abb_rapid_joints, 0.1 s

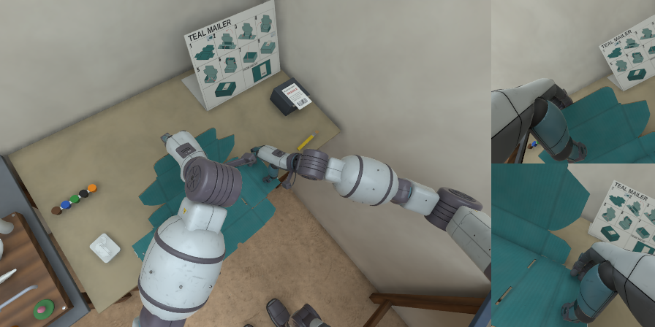R joints 27 46 -36 107 26 -55 47, 632 -235 24, 4 17 -99, 100 -1 4, 61, tips 21 17 153, 30 99 155, 6 99 154. L joints 54 22 -44 109 16 -90 51, 722 14 269, 13 -8 -99, -99 -3 -13, 74, tips 22 -10 153, 30 -104 155, 6 -105 155. Torso joints 550. Base. Camera 456 173 950, 22 -37 -90, -62 -76 16
T_ROB_R: MoveAbsJ [26.7,45.6,-36.2,106.8,26.0,-55.2,46.5], vmax, fine, tool0;
T_ROB_R: g_MoveTo 61.2;
T_ROB_R: Set_thumb [20.9,17.1,152.9];
T_ROB_R: Set_index [29.9,98.9,154.5];
T_ROB_R: Set_middle [5.7,98.5,154.3];
T_ROB_L: MoveAbsJ [54.2,22.0,-44.3,109.0,16.4,-90.2,51.5], vmax, fine, tool0;
T_ROB_L: g_MoveTo 73.8;
T_ROB_L: Set_thumb [21.8,-10.5,153.1];
T_ROB_L: Set_index [29.9,-103.9,155.0];
T_ROB_L: Set_middle [6.0,-105.5,154.7];
Set_torso [550.2];
Set_base [0.0,0.0,0.0];

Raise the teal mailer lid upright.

T_ROB_R: MoveAbsJ [26.7,45.3,-36.4,105.9,26.3,-54.8,46.3], vmax, fine, tool0;
T_ROB_R: g_MoveTo 70.4;
T_ROB_R: Set_thumb [22.0,14.2,153.3];
T_ROB_R: Set_middle [4.7,109.5,156.3];
T_ROB_L: MoveAbsJ [52.3,22.9,-44.3,116.2,15.8,-95.8,53.1], vmax, fine, tool0;
T_ROB_L: g_MoveTo 73.2;
T_ROB_L: Set_thumb [21.8,-10.6,153.1];
T_ROB_L: Set_index [29.9,-103.1,154.2];
T_ROB_L: Set_middle [6.2,-105.9,154.7];
Set_base [0.1,-0.2,0.0];
